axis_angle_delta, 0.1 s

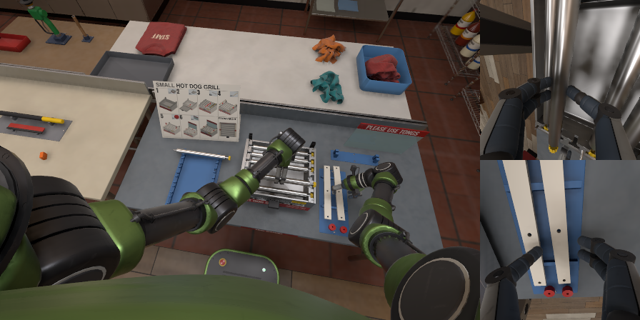R 502 -397 59, 0 0 -100, 5 -100 0, 53, tips 0 -36 145, 12 35 147, -12 35 147. L 485 -92 158, -43 0 -90, 90 0 -43, 19, tips 0 17 145, 12 -19 146, -12 -19 147. Base. Camera 98 8 1015, 46 8 -89, 17 -99 0

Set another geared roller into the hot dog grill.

right position: 0.0 0.0 0.0; thumb: 0.0 0.0 0.0; index: 0.0 0.0 0.0; middle: 0.0 0.0 0.0
left position: 0.0 0.0 -0.4; rotation: -0.43 -0.79 -0.43 0.3; gripper: 0.4; thumb: 0.0 -2.1 -0.9; index: 0.0 1.8 -0.7; middle: 0.0 1.9 -0.7
base: 0.0 0.0 0.0
